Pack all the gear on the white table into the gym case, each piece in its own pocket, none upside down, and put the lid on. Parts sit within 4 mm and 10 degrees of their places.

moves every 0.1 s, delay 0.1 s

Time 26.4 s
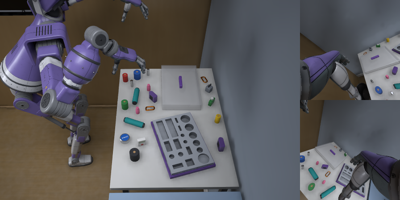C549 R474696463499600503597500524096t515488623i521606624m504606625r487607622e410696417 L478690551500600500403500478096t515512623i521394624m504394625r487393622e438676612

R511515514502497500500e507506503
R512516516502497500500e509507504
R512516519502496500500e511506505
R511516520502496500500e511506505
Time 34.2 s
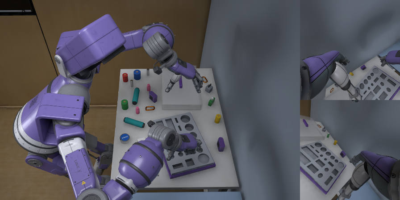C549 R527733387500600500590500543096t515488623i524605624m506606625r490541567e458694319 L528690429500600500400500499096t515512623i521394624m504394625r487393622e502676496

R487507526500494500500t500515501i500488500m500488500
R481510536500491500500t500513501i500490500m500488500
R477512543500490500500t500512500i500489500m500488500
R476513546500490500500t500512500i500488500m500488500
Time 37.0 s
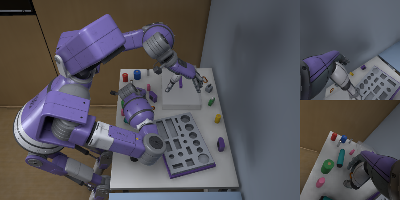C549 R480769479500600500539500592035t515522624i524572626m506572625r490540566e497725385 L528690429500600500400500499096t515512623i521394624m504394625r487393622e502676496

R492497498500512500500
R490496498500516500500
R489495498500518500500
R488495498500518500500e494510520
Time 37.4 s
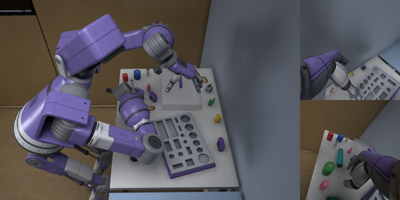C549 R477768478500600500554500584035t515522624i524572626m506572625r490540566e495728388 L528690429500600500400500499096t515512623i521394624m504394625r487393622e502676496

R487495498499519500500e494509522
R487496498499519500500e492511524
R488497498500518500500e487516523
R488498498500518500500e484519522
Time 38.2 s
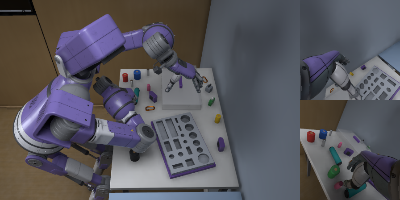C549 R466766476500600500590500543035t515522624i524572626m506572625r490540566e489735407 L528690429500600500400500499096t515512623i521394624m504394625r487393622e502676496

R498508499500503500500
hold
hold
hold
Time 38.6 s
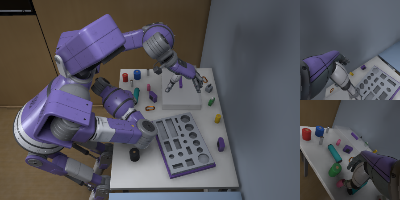C549 R465769476500600500593500537035t515522624i524572626m506572625r490540566e489734409 L528690429500600500400500499096t515512623i521394624m504394625r487393622e502676496

hold
R496499500e504492505
R491499498e507485510
R491500498e505487509
R493501498e502493506
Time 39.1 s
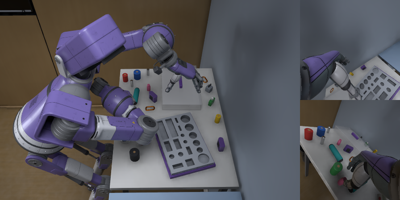C549 R463769475500600500593500537035t515522624i524572626m506572625r490540566e491730411 L528690429500600500400500499096t515512623i521394624m504394625r487393622e502676496

hold
R499500500
hold
hold
hold
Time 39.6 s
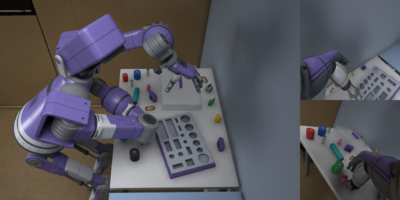C549 R461769475500600500593500537035t515522624i524572626m506572625r490540566e491729413 L528690429500600500400500499096t515512623i521394624m504394625r487393622e502676496

R500505500
R500511500e495510495
R500514500e492517492
R500515500t500503500i500496500m500497500e491518491
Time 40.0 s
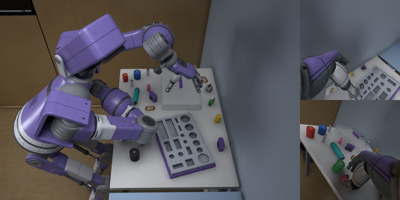C549 R461772475500600500593500537035t515522624i524572626m506572625r490540566e490731412 L528690429500600500400500499096t515512623i521394624m504394625r487393622e502676496

R500514500t500505500i500494500m500495500e492515492
R500511500t500505500i500494500e493512494
R500506500t500505500i500494500m500495500e494509495
R500503500t500505500i500494500m500495500e495508496
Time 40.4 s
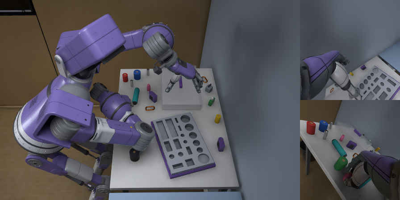C549 R461777475500600500593500537025t515526624i524566626m506567625r490540566e487737409 L528690429500600500400500499096t515512623i521394624m504394625r487393622e502676496

Rt500505500i500494500m500495500
R500501500t500504500i500494500m500495500
Rt500505500i500494500m500495500
Rt500502499i500498499m500499499
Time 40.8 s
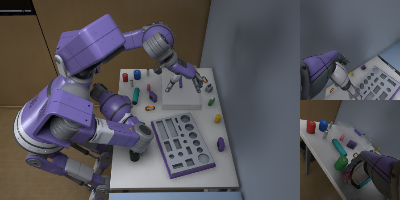C549 R461778475500600500593500537016t515530625i524560626m506562626r490540566e485739408 L528690429500600500400500499096t515512623i521394624m504394625r487393622e502676496

Rt500507498i499497499m500498499
Rt501511497i499496498m500497498r500500497
Rt501513496i499494498m500495498
Rr500500497
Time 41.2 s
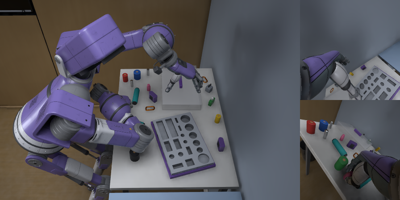C549 R461778475500600500593500537014t515532624i524559626m506562625r490540564e485739408 L528690429500600500400500499096t515512623i521394624m504394625r487393622e502676496

Ri498493498m500494498r500500497
Ri498493498 Lr500502500
Rr500500497 Li501500500m501500500r500520501
Li502500500r501552487
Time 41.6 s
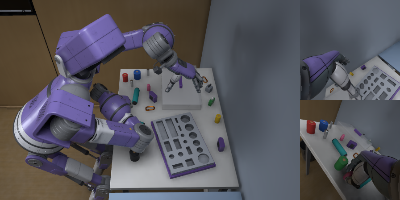C549 R461778475500600500593500537013t515532624i524559626m506561625r490540561e485739408 L528690429500600500400500499096t515512623i521394624m504394625r488395622e502676496

Rt502512497r500501497 Lm502500500r502563458
Li502500500r502544447
Lr502516459
Rr500501498 Lr501502484
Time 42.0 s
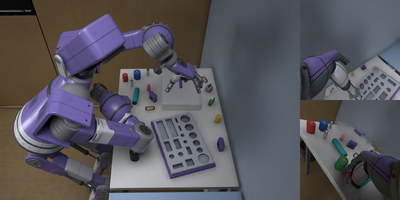C549 R461778475500600500593500537013t515532624i524559626m506561625r490541558e485739408 L528690429500600500400500499096t515512623i523395624m506394625r489460577e502676496

Lr500500494
R500499500 L500501501t500498501i500506501m500503500r500500497
R501492499e499501500 L501505508500501500500t500492501i500511501m500508500e498499512
R503483497500499500500e504495500 L503511518500502500500t500489501i500514501m500512500e495498526
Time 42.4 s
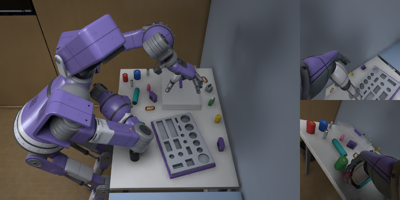C549 R461777475500600500593500537013t515532624i524559626m506561625r490542556e485739408 L528691429500600500400500499096t515511623i524398625m506395625r490460567e502676496

R509476489500495500500e509493487 L505519531500504500500t500488501i500512500m500512500e490498543
R518473480500491500500e514490471 L506525539500505500500t500488500i500511500m500512500e484500553
R526477472500489500500e521478455 L505527543500506500500t500488500i500511500m500512500e481509554
R531483466499486500500e522471441 L504529546500506500500t500488500i500511500m500512500e479520551
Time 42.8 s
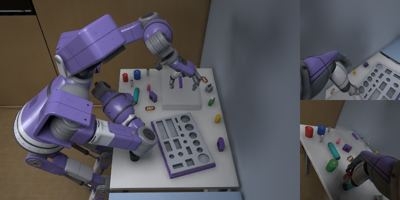C549 R467767469500600500589500546013t515532624i524559626m506561625r490542556e489736401 L530700444501600500400501506069t515496625i524414626m506410625r490460566e497676513

R533489464499485500500e514470431 L503529547500506501500t500488500i500511500m500512500e476524548
R533492463500485500500 L500529547500506501500t500489500i500512500m500512500e471525547
R533494462500485500500e491475423 L497528547500505500500t500490500i500505500m500511500e467526544
R532497462500485500500e481475428 L495527547500505500500t500492500i500505500m500505500
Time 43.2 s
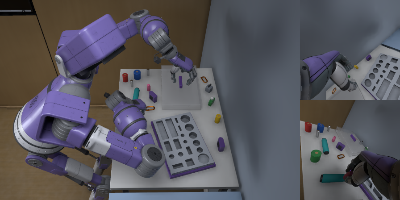C549 R482762453500600500576500565013t515532624i524559626m506561625r490542556e495723372 L531712464500600500401500515041t515483624i524428626m506425625r490460566e487685535

R533498462500485500500e477470434 L492526547500506500500t500497500m500504500
R533498463500485500500 L490526546500505500500t500497500
R533497463500485500500 L487526547500505500500t500495499i500504499m500505499r500500499
R533498463500485501500 L485525546500505500500t500498500i500500499m500501500
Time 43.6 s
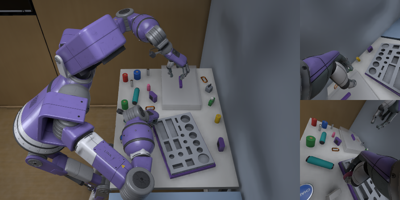C549 R496761436500600499559500581013t515532624i524559626m506561625r490542556e485711343 L527724485500600500403501523031t515477625i524431626m506431625r490460566e468693553

R533500463500485501500 L483524545500505501500i500499500
R535501462501485500500 L481524546500505501500
R534503463501485499500 L479523546500504500500m500499500r500500501
R531505465500486499500 L478523546500504500500
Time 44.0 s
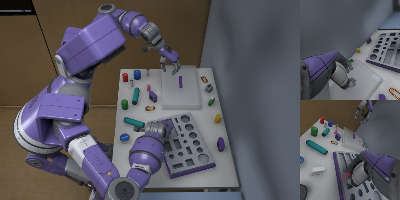C549 R511761420500600500540500592013t515532624i524559626m506561625r490542556e475701330 L519735505500600499405500531029t515475624i524430625m506431625r490460566e444694563

R525510472499488500500 L477523545500505500500
R517513481499491500500 L477524544500505500500
R508513491500495500500 L477524543501504500500
R503511496e501501501 L475525543501504501500e467490496
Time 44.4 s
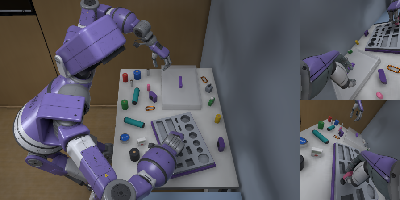C549 R520765409500600500526500597013t515532624i524559626m506561625r490542556e472701328 L509745525501600499407501537030t515475624i524430625m506431625r490460566e422687565

R500506499 L475526542500504501500
R500502500 L476527540500504500500
L478530536500504500500
L481531531501503500500
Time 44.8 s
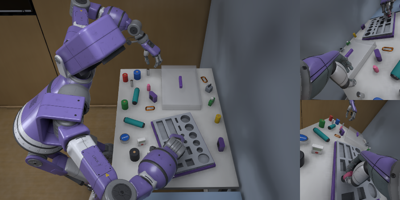C549 R521768408500600500525500597013t515532624i524559626m506561625r490542556e473701328 L498757543500600499409500542030t515475624i524430625m506431625r490460566e409683563

L488526520501502500500
L494519509
L498511502
hold
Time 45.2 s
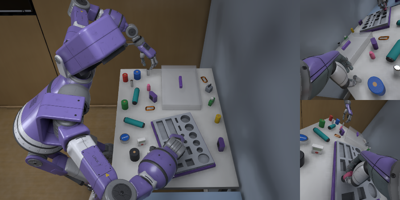C549 R521768408500600500525500597013t515532624i524559626m506561625r490542556e473701328 L494767550500600500410500544030t515475625i524430625m506431625r490460566e408684563

hold
hold
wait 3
R499501499 L500502500
R498501499 L500505500
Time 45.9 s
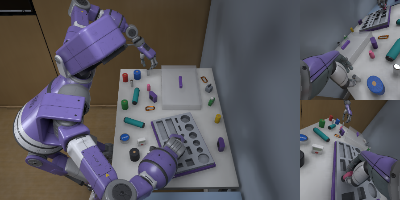C549 R521768408500600500525500597013t515532624i524559626m506561625r490542556e473701328 L494768550500600500410500544030t515475624i524430625m506431625r490460566e408684563

R498503499 L500506501
R499504499 L500505500
R500505500 L500505500
R500505500 L500506500
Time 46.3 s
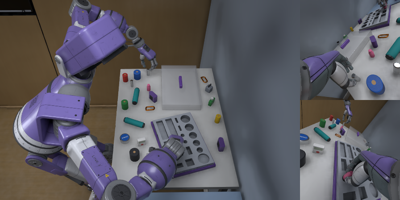C549 R520769408500600500525500597013t515532624i524559626m506561625r490542556e472702328 L494770550500600500410500544030t515475624i524430625m506431625r490460566e409685563

R500505500 L500505500
R500505500 L500505500
R500506500 L500505500
R500506500 L500505500t500497500i500503500m500503500
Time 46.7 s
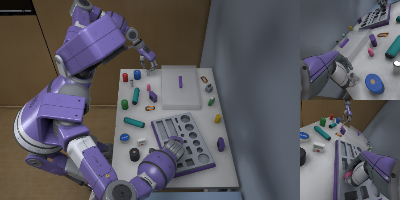C549 R520771408500600500525500597013t515532624i524559626m506561625r490542556e472703328 L494772550500600500410500544030t515475624i524430625m506431625r490460566e410685564

R500505500 L500506500t500495500i500505500m500505500
R500504500t502509498i499495498m500495498r500501500 L500505500t500495500i500505500
R500503500t501503499i500498499m500498499 L500503500t500495500i500505500m500505500
R500502500t500499500i500501500m500501500r500499500 Lt500496500i500505500m500505500
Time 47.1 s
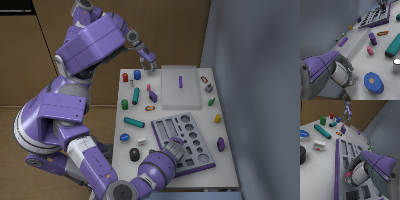C549 R520773408500600500525500597013t515532624i524559626m506561625r490542556e472704329 L494774550500600500410500544022t515472625i524434625m506435625r490460566e412686564

Ri500501500m500502500r500499500 Lt500496500i500505500m500505500
Rt500498500i500502500m500502500 Lt500495500i500506500m500505500
Rt500498500i500503500m500503500 Lt500495500i500506500m500505500
Rt500494500i500508500m500506500r500500502 Lt499500500i500504500m500505500
